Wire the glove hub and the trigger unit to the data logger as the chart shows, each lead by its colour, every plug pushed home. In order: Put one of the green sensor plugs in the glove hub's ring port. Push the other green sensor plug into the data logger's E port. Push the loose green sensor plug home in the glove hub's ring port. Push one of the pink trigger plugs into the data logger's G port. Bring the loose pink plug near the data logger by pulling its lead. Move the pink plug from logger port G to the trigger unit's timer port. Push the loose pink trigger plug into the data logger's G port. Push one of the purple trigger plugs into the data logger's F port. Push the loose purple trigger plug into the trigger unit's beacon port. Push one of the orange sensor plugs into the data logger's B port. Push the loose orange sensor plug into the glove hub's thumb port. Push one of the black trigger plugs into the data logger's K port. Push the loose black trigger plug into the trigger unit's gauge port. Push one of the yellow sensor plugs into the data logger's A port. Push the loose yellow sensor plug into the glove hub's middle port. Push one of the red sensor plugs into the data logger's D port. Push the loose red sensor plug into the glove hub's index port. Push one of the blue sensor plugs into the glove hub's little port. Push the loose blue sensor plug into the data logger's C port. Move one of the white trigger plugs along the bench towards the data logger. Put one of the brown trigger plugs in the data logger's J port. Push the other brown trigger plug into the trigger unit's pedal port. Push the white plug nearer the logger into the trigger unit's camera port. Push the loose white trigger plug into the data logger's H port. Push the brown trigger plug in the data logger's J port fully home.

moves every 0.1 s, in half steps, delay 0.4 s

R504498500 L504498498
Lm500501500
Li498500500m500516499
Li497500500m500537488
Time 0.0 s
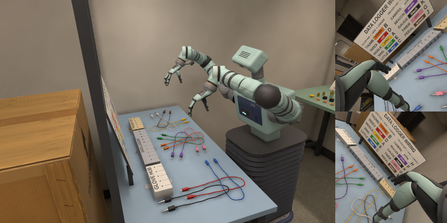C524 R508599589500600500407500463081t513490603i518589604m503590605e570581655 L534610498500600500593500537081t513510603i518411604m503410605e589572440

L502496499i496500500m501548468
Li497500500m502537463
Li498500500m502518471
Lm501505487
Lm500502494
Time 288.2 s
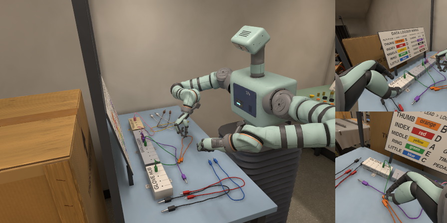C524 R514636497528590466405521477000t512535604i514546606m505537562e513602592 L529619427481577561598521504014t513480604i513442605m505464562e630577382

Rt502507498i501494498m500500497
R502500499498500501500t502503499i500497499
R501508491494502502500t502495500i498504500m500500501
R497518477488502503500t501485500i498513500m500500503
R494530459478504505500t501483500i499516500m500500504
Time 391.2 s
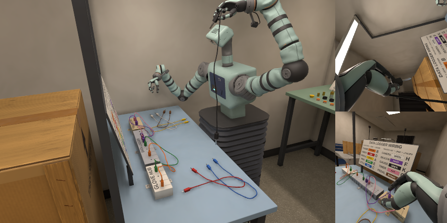C524 R475618610517577439416479450014t513521605i513558605m506536563e527649667 L550503485423543453563544436003t514472604i514450605m505462552e621554459

hold
hold
hold
hold
hold
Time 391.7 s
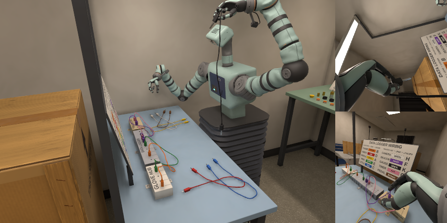C524 R475618610517577439416479450014t513521605i513558605m506536563e527649667 L550503485423543453563544436003t514472604i514450605m505462552e621554459

hold
hold
hold
hold
hold
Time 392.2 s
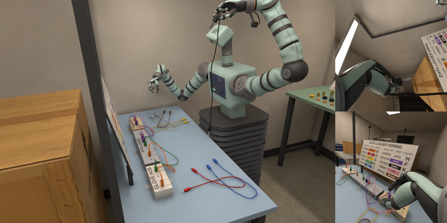C524 R475618610517577439416479450014t513521605i513558605m506536563e527649667 L550503485423543453563544436003t514472604i514450605m505462552e621554459

hold
hold
hold
hold
hold
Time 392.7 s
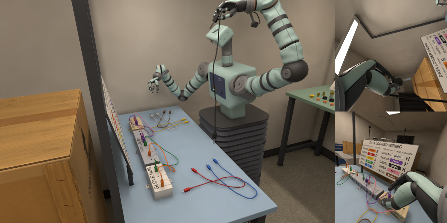C524 R475618610517577439416479450014t513521605i513558605m506536563e527649667 L550503485423543453563544436003t514472604i514450605m505462552e621554459

hold
hold
hold
hold
hold
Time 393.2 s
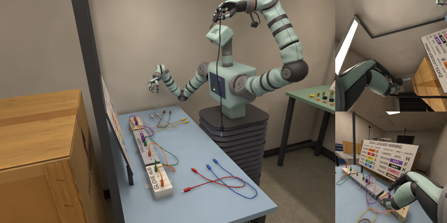C524 R475618610517577439416479450014t513521605i513558605m506536563e527649667 L550503485423543453563544436003t514472604i514450605m505462552e621554459

hold
hold
hold
hold
hold
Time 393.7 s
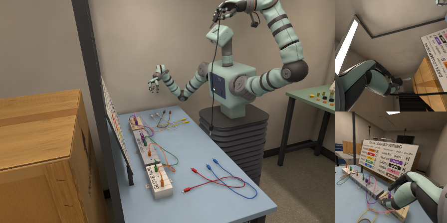C524 R475618610517577439416479450014t513521605i513558605m506536563e527649667 L550503485423543453563544436003t514472604i514450605m505462552e621554459

hold
hold
hold
hold
hold
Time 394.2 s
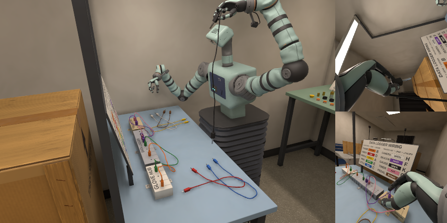C524 R475618610517577439416479450014t513521605i513558605m506536563e527649667 L550503485423543453563544436003t514472604i514450605m505462552e621554459

hold
hold
hold
hold
hold
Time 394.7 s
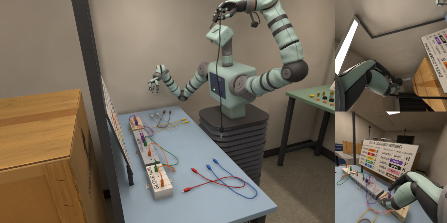C524 R475618610517577439416479450014t513521605i513558605m506536563e527649667 L550503485423543453563544436003t514472604i514450605m505462552e621554459

hold
hold
hold
hold
hold
